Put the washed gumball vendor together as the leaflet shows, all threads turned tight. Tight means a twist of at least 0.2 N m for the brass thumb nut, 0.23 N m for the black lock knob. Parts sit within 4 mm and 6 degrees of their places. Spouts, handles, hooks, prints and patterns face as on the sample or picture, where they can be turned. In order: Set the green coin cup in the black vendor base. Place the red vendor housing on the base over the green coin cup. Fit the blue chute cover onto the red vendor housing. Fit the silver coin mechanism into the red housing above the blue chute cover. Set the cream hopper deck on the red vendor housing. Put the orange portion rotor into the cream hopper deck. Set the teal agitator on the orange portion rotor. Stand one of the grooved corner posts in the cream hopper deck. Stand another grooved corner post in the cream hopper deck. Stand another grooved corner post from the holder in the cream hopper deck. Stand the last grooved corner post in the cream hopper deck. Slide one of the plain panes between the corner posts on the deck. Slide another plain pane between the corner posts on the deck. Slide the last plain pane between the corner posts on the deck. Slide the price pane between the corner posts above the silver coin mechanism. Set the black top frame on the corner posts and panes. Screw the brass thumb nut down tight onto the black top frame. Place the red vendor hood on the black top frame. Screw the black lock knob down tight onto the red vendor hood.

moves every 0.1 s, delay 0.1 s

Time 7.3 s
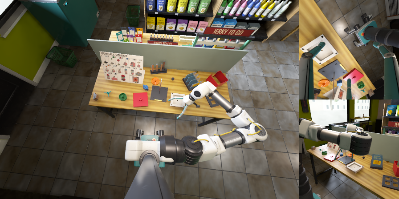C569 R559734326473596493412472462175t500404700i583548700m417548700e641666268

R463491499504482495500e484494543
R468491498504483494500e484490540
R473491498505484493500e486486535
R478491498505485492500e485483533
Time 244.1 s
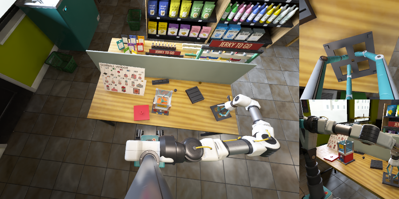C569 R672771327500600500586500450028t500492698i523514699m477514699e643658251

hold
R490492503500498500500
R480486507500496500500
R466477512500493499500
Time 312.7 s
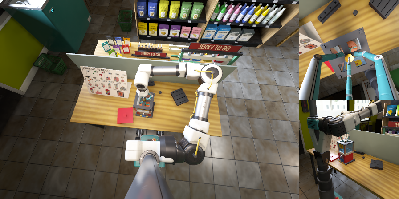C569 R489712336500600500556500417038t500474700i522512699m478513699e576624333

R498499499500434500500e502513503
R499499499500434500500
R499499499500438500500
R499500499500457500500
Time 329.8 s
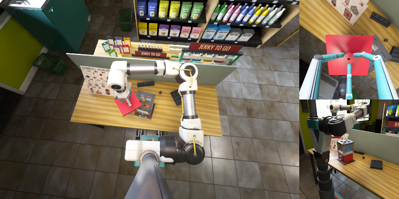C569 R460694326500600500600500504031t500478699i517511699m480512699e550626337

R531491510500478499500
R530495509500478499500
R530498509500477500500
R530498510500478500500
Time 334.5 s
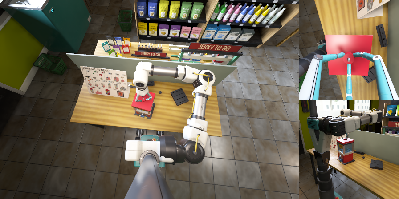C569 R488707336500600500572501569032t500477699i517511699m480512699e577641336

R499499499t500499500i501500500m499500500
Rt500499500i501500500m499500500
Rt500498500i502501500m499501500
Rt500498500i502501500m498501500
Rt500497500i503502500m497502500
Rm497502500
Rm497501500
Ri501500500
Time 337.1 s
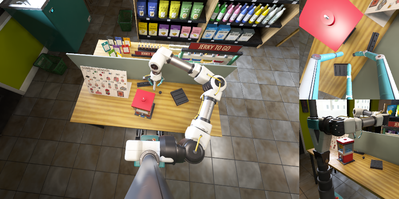C569 R512707363500600499512501599045t500471699i525515699m474514699e593645330

R518558519501485500500
R516559518501485500500
R516560518501486500500
R516560518501486500500
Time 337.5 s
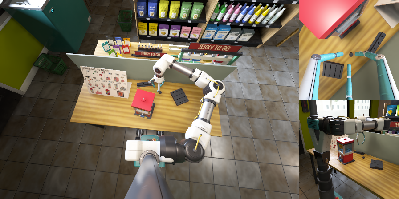C569 R518726370500600499495501600045t500471699i525515699m474514699e597655328

R516560518500486500500
R515558517500487500500
R514554516501488500500
R511546513501490500500
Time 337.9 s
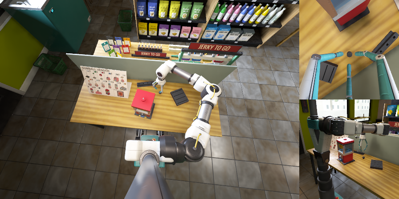C569 R525751377500600499475501597045t500471699i525515699m474514699e598665327

R508538510501492500500
R505528506501495500500
R503521503501497499500
R501512501
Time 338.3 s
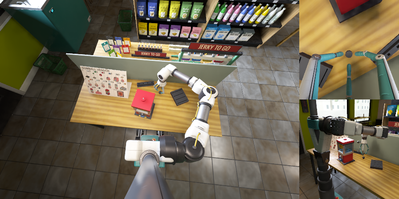C569 R528764381500600500466500594045t500471699i525515699m474514699e596672326

R500505500500499500500
hold
hold
hold
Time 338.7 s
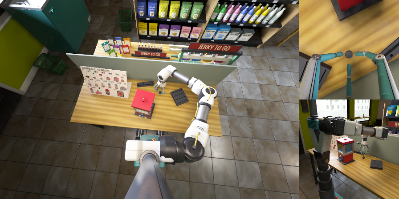C569 R529767381500600499465500594045t500471699i525515699m474514699e596674326

hold
R499499499
R499502499t500501500i500499500m501500500
R499508499t500506499i493496499m507496499
R500514499t500501500i499499500m501500500
R500518499t500504499i495497499m505498499
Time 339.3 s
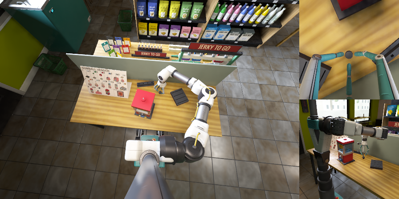C569 R529768381500600500465500594038t500475699i522512699m478512698e596674326

R500518499t500498501i503502501m498502501
R499516499
R499511499i503502501
R498507499
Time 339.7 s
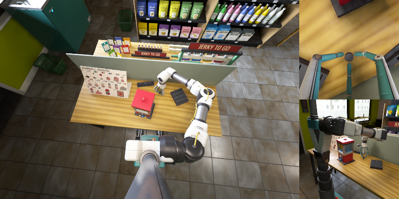C569 R529775381500600499465500594041t500473700i523514699m477514699e595677326

hold
R499500499
hold
hold
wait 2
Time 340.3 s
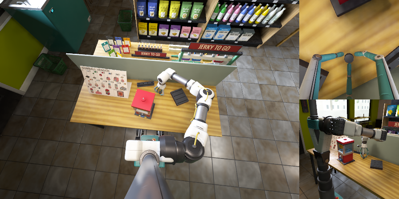C569 R529776381500600500465500594042t500473700i524514699m477514699e594679326

hold
R500498499
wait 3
Rt500503500i498499500m502498500
Rt500505500i496498500m504497500
Rt500505500
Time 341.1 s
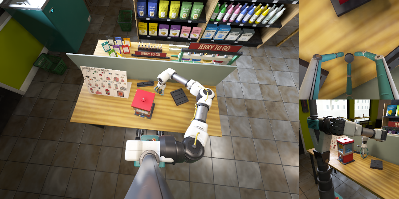C569 R529776381500600500465500594039t500475700i523513699m478513699e594678326

Rt500505500i496498500m504498500
Rt500505500i496498500m504498500
Rt500506500i496497500m504498500
Rt500503499i497498499m503498499
Rt500507497i490494496m510494496
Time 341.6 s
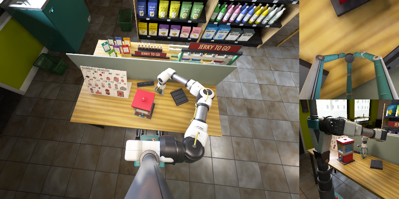C569 R529776381500600500465500594030t500480700i519512700m481511700e594678326

Rt500512495i484490494m516490494
Rt500514495i483490493m517490493
R499497499i483490494m517490494
R498489499
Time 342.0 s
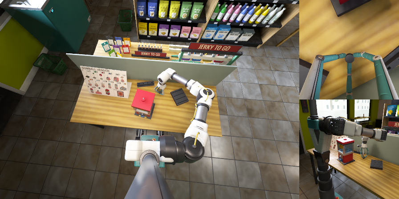C569 R529776381500600500465500594027t500482699i518511699m482510699e594678326

R497479498
R495464495501499500500
R492453491500498500500
R490444488500497499500
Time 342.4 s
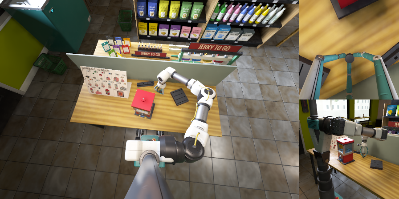C569 R528770381500600500465500594027t500482699i518511699m483511699e596676326

R487441486500496499500
R485441484500496500500
R485441483500496500500
R483442481499496500500e499472504
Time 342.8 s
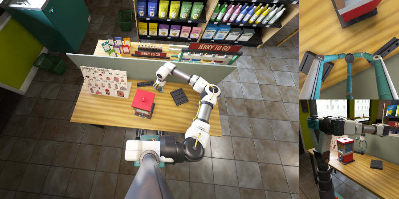C569 R524750376500600501461500592027t500482699i518511699m483511699e598666327

R482443480499495500500
R480444478499494500500
R480445477500494500500
R479444476500494500500
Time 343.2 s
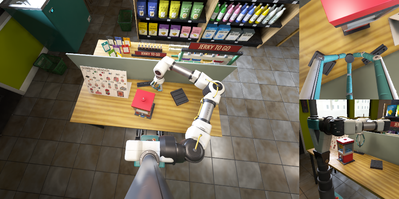C569 R519732370500600500456500590027t500482699i518511699m483511699e597656328

R479445477500495499500
R479445477499494499500
R477448474499494500500
R473454469499493500500
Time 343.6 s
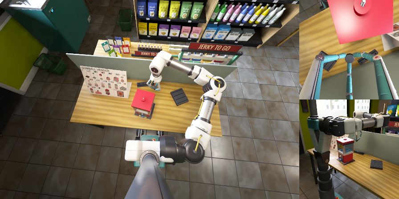C569 R511709361500600501449500586027t500482699i518511699m483511699e593646330

R468461464500491500500
R464468460500490500500e475479507
R463473459500489500500t500512497i482491494
R465477460499490500500
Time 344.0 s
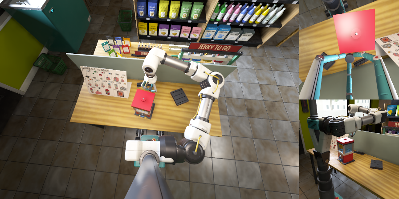C569 R501695350500600500440500580027t500482699i518511699m483511699e586638332

R469482464499491500500
R477492474500494500500
R486502484500496500500
R494505493
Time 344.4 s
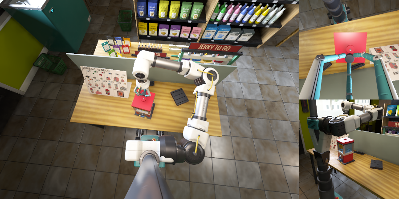C569 R490688337500600500432500573027t500482699i517511699m482510699e576633335

R498504497
hold
hold
hold
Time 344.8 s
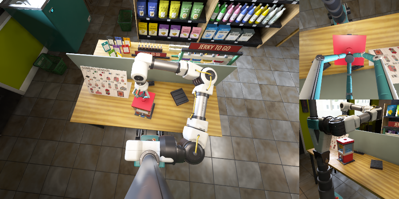C569 R489690336500600500431500572027t500482699i517511699m482510699e575634336

R499507497503500499500
R499514496506500499500i483490494m518490493
R499518495
R499516497503500499500
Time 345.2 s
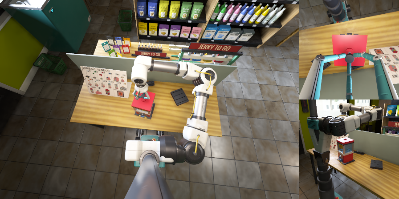C569 R489692335501600503431498572027t500482699i517511699m482510699e575635336

R499513499
R499510499
R499506499
R499503499
